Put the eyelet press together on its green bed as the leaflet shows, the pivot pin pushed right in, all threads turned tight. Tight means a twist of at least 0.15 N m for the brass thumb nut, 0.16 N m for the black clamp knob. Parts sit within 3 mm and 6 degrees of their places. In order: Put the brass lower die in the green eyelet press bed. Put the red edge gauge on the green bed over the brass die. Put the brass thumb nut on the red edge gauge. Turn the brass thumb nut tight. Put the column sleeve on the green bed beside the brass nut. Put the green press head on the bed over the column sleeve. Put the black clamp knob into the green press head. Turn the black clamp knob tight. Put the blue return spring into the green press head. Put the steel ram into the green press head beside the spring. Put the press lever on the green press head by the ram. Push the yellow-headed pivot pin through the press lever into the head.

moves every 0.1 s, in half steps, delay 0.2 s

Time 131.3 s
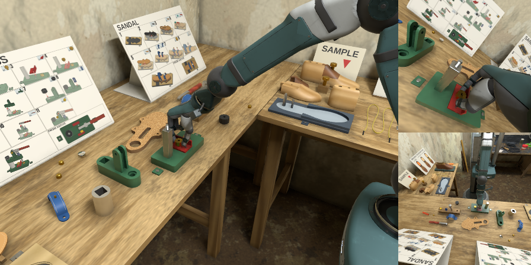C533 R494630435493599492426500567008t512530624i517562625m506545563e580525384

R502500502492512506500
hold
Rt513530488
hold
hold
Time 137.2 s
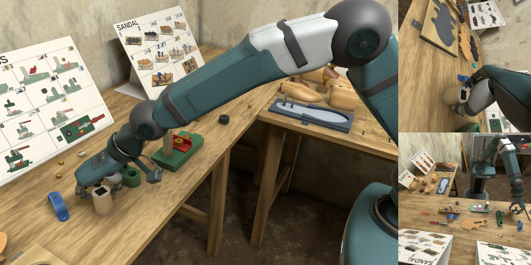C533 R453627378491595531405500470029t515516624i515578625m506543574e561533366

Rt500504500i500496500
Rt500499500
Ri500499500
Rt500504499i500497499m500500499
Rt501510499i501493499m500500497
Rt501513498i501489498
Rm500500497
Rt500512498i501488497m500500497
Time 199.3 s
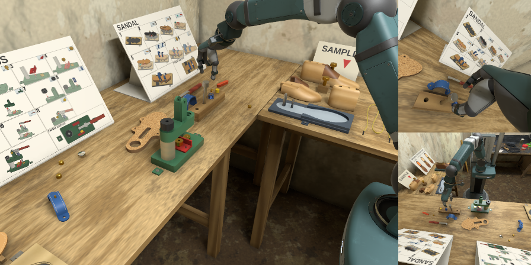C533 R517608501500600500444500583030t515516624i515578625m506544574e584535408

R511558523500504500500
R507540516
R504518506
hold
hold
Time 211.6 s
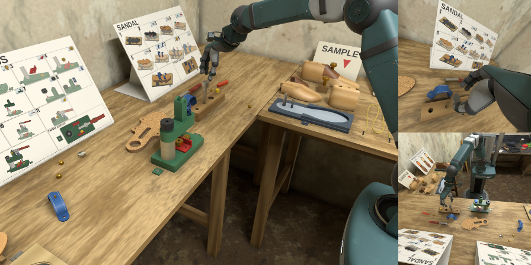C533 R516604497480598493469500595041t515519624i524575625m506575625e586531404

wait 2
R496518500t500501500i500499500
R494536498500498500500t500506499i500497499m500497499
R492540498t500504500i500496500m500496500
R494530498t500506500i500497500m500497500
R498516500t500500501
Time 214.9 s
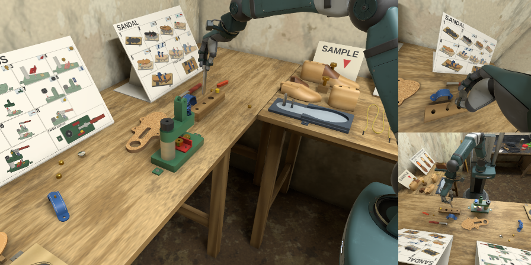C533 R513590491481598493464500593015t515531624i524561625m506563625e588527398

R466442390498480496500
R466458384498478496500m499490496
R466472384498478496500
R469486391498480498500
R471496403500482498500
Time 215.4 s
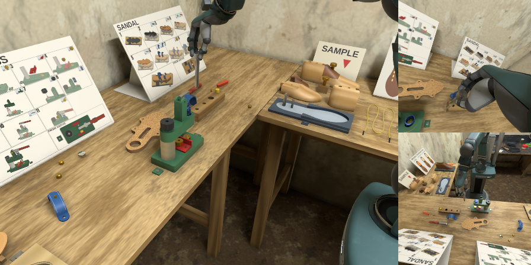C533 R505576462486598489448502585015t516532624i524561625m506563625e593520383

R476506423500484498500
R481510441498488500500
R488508467498494500500
R495502486
hold
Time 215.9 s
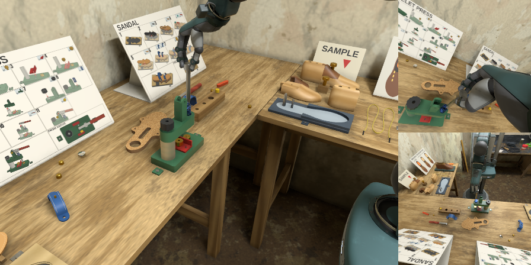C533 R500577445488599488438502578015t516532624i524561625m506563625e596517376

hold
hold
hold
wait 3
R500504500504496502500
R500510498508494502500t501518494
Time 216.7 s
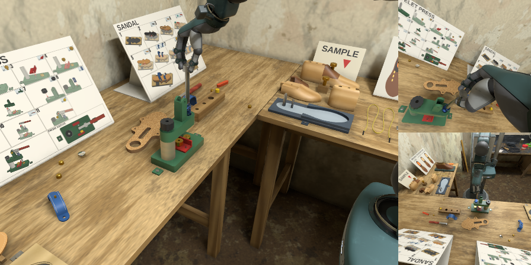C533 R499577444488598487438503578015t516532624i524561625m506563625e596517376

R502512498
R500510500
R500510500500500500500
R500510500
R500506500
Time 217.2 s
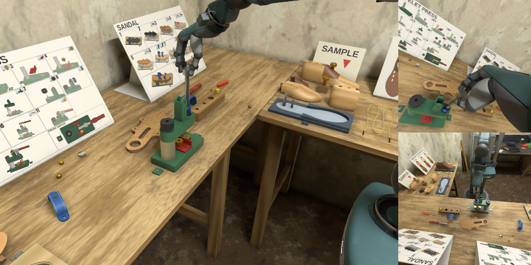C533 R499580444488599490435500576015t516532624i524561625m506563625e596517375

hold
hold
hold
R502522500
R502546500
R500556500
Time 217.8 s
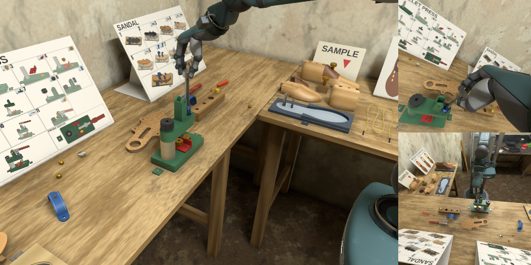C533 R499581444488599490435499576015t515532624i524561625m506563625e596517376

R500554500
R500554500
R500554500
R500548500
R500536500m500489495
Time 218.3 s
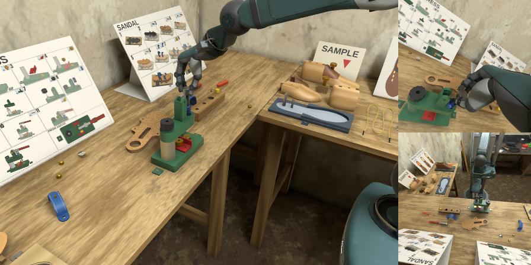C533 R499597444488599490435500576015t515532624i524561625m506563625e593519378

R500520500
hold
R500504500500500500500
hold
Rt500513496i499493498m500492497
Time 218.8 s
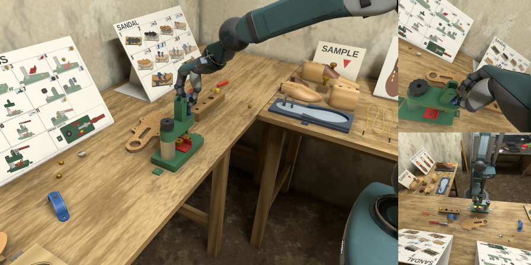C533 R499602444487599491435499576015t516532624i524561625m506563625e592519379

R500506500t500505499i500498499m500497499
Rt500499500i500501500m500501500
Rt500497500i500504500m500503500
Rt500495500i500505500m500505500
Rt500494500i500509500m500507500
Ri500506500
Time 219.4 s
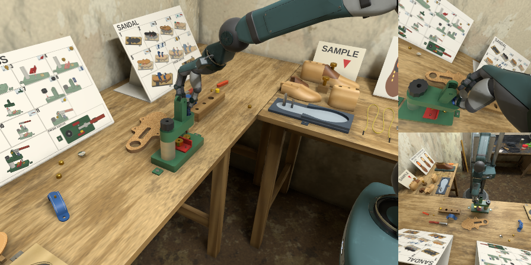C533 R499603444487599490435499576020t515529624i524563625m506565625e592519379

Rm500503500
hold
hold
hold
R500474504502498500500t500499500i500502500m500501500
R499448516504496498500
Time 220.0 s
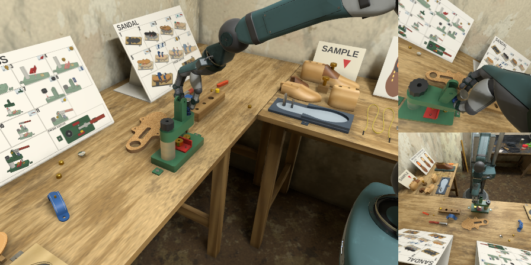C533 R499603444488599490435499576032t515523624i524570625m506571625e592519379

R496446548510492494500
R492460582518486491500
R489478607523482487500
R492492617525478485500
R492506621525478485500
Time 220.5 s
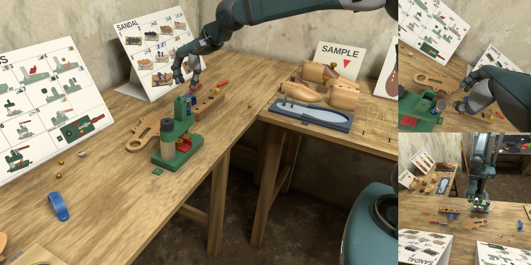C533 R498592460495600501428495569034t515523624i524572625m506572625e588522385

R492518623525478485500
R492528621525478483500
R492538617525478483500
R492552613523480485500
R493564606521482485500
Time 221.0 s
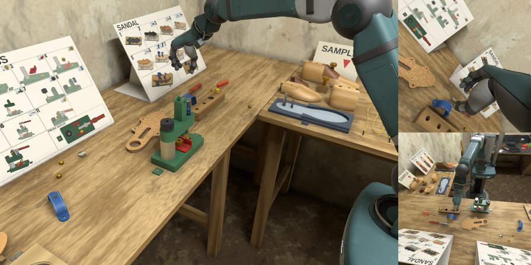C533 R496597493509597524414495551034t515523624i524572625m506572625e577536404

R495576596519484487500
R494584582517486489500
R495586564512490491500
R496582546508494496500
R498568530506498498500
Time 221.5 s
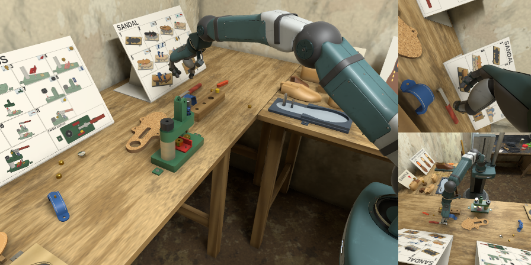C533 R495617517516591539408500538034t515523624i524572625m506572625e569558420

R499552518
R500530508
hold
hold
hold
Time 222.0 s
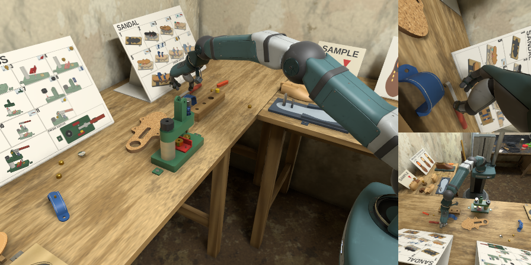C533 R495629522517589542407500537034t515523624i524572625m506572625e567566423

hold
hold
hold
R498500500
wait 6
R504518508t500504500i499496500m500496500
R507536518
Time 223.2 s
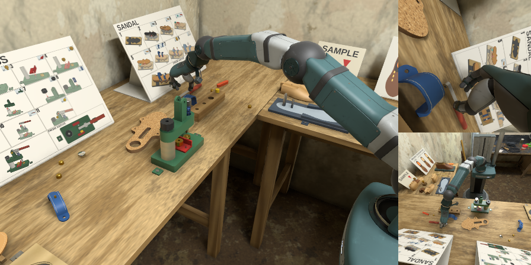C533 R495629522516589542407500537034t515523624i524572625m506572625e567566423

R507540522
R507530516500500500500t500503500i500497500m500496500
R504516508500500500500t500503500i500499500m500499500
Rt500502500i500498500m500498500
R502504500500500500500t500505499i500498500m500498499
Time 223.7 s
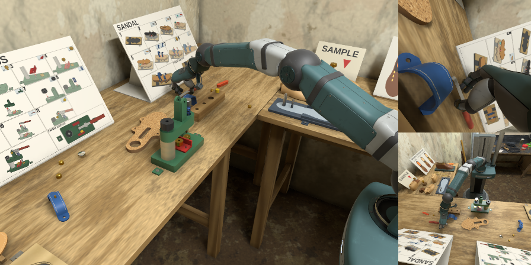C533 R496636526517589542408500538025t515527624i523567625m506567625e567572426

Rt501512497i500494499m500494498
Rt502519494i499491498m500491497
Rt501513496i499492498m500493498
Rt501511496i499494498m500495498
Rt501511496i499493498m499494498
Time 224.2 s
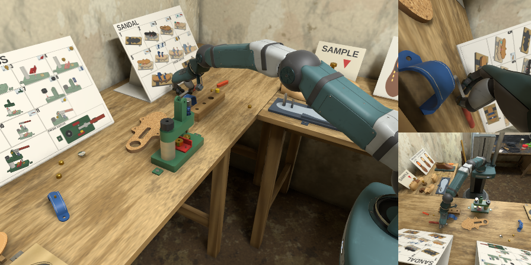C533 R496637526517589542408500538008t516538622i523562624m506561623e567572426

Rt501513496i499491498m499493498
Rt501513495
R500502502t501514495i499491498m500492498
Rt501515494i499490497m500492497
hold
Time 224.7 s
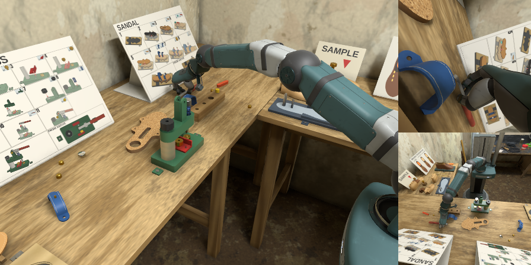C533 R496637526517589542408500538007t516538622i523561624m506560624e567572426

R502498500t501516494m499492497
R502472498
R504442494t501514495i499492497m500493497
R515414475t500511496i500493498m500494498
R526404453500498500500
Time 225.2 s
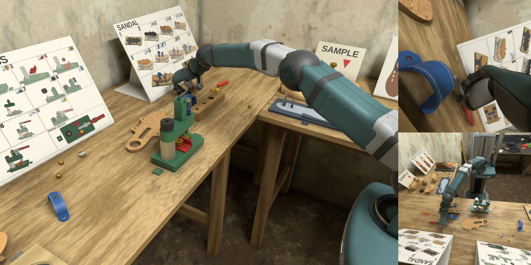C533 R497633526518589542408500538006t516538622i523560625m506559624e567569425

R538410426t501514495m499493497
R549430405500498500500t501516494i498492497m500492496
R557458391498496500500t501517493i498491497m500491496
R560482385498496498500t501518493i498490497m500490496
R562510385498496498500
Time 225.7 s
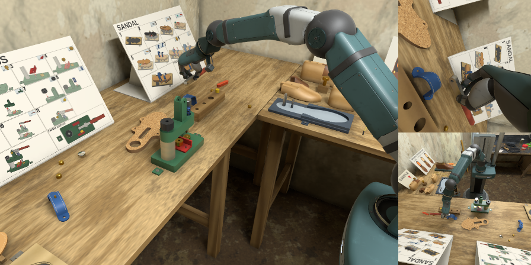C533 R506612508516589543407499537007t516538623i523560625m506559624e579538408

R561534389498496498500
R551558403
R540576422498498500500
R526582451
R515576473498498498500
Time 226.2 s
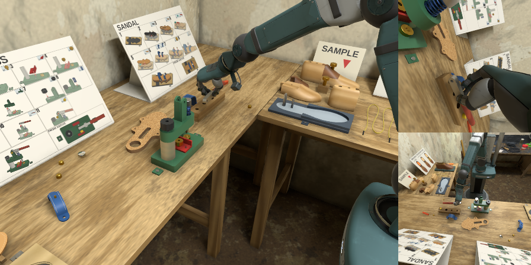C533 R521619479515589543406500533006t516538623i523560625m507559624e589524392

R505562488
R502544494
R500522498
R500506500
hold
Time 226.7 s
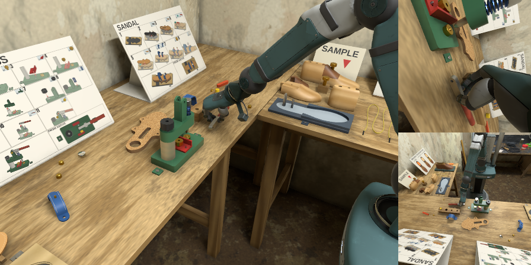C533 R524636474515589543405501532006t516538623i523560625m507559624e586527396

hold
R500502502488514505500
R500502504477528511500
R500502506473534513500
R500502506473536513500
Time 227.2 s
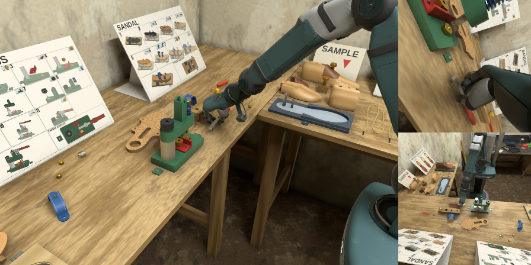C533 R524636474515593534409500541006t516538623i523560625m507559624e585528397

R502502508473540517500
R502502508473542519500
R504502504475544521500t504519492i499493497
R504502504479540519500
R502504502492514506500
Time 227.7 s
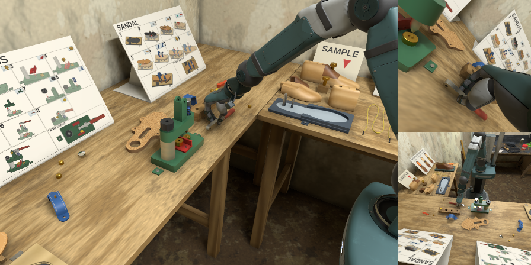C533 R524636474506600506430500572006t514537623i523558625m507559624e586529399

R500504498506486494500
R498502496508482492500
R498502498504492496500
hold
hold
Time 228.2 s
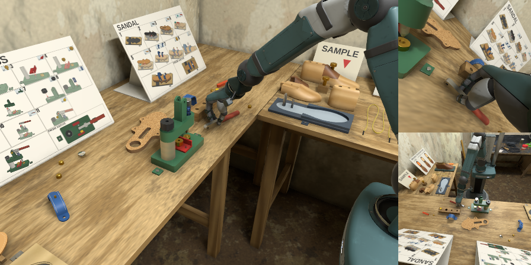C533 R524636474506600506430500572006t516538623i523559625m507559624e586529399

R498474498
R498440496
R491408488500498500500
R485390479500496500500
R474384467498492500500
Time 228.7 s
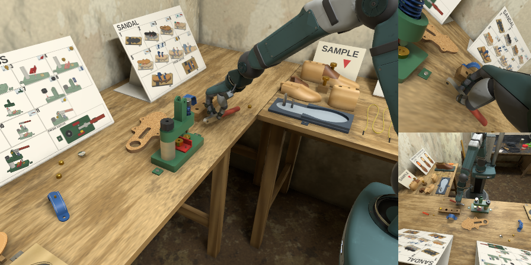C533 R523625473506600506430500571006t516538623i523560625m507559625e589525394

R464384454498490500500m499490495
R453394440498488500500
R444406429498486502500
R442430427498484500500
R444452429498484500500
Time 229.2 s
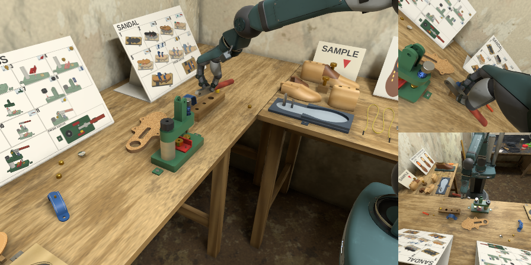C533 R513596460505600505423500564006t517538623i523560625m507559624e595519381

R451476438498486500500
R461494450498488500500
R476502469
hold
hold
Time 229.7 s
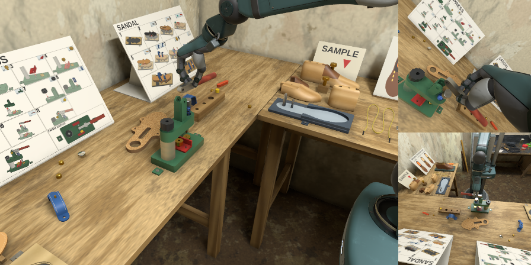C533 R502590446505600505416501555006t517538623i523560625m507559624e594518378

hold
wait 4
Rt502518493m498489495
hold
hold
R498500500504494500500
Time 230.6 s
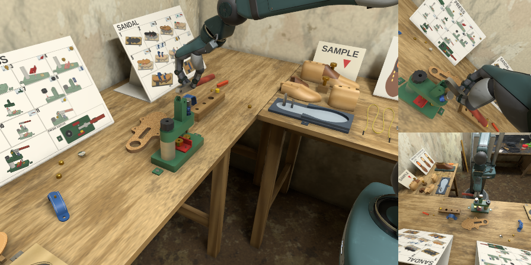C533 R502590446504600504416501555006t517538623i523560625m506558624e594518377

R498502502510490499500
R498502500512488499500
R498502500510488499500
R498504500506492500500
R498506500
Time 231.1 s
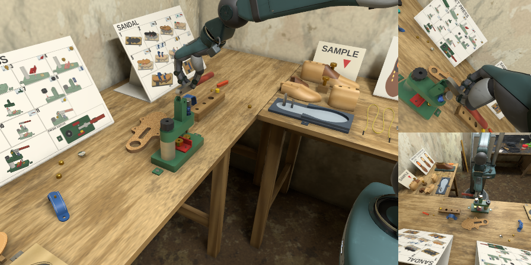C533 R501591446504599512412498547006t517537623i523560625m505558624e594518377

R500508500
R500510500
R502508500
R504506498
hold
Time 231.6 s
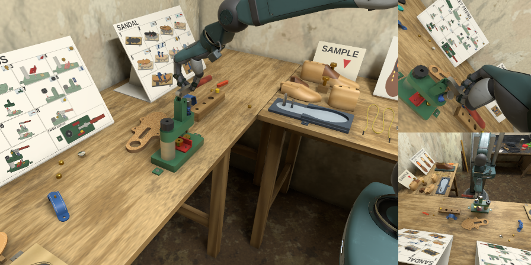C533 R501593446504599513411497546006t517537623i523560625m505558624e594518377

R500502502
R498506502t500519493i499492498
R500512502
R500514500
R500514500
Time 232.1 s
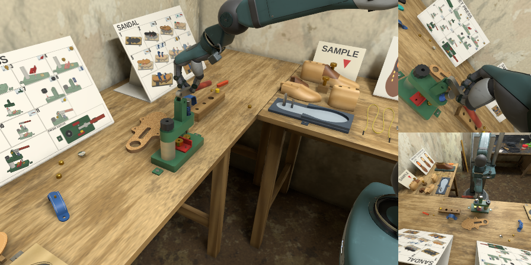C533 R501594446504599513412497547006t516537623i523560625m505558625e594518377

R500514502
R502514502
hold
R502504502
hold
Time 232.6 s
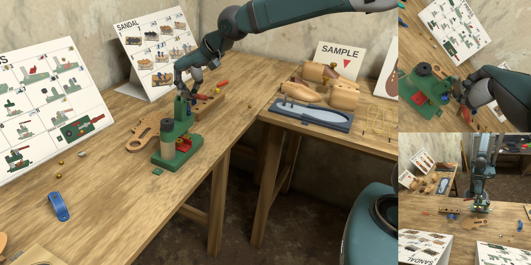C533 R501597446504599513412497547006t516538623i524560625m505558625e593518378

hold
R502474502
R504448504
R515446519500504500500
R528468537500510500500
R541518558500514500500
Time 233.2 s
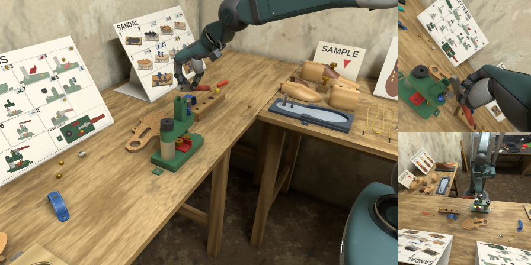C533 R502589447504599513412498548006t516538623i524560625m505558625e595518377

R554566571500518500500
R556590577500518500500
R554594573500518500500
R549588564500516500500
R543578554502512500500
